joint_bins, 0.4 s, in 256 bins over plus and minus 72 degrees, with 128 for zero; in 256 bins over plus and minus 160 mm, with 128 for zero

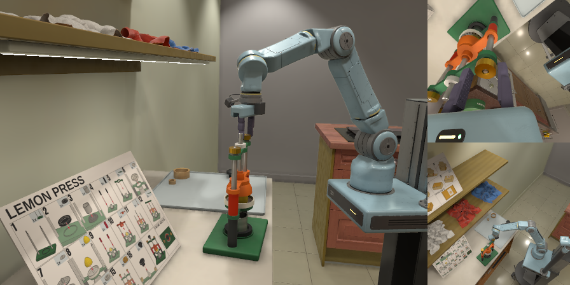R joints -13 26 10 85 -27 81 -140, 561 175 301, 0 1 -100, -64 -77 -1, 41. Torso joints 598. Base. Camera 733 1178 495, -6 -97 -22, -100 6 1

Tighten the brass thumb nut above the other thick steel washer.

128 129 128 126 127 129 127 89 128 128 128 128
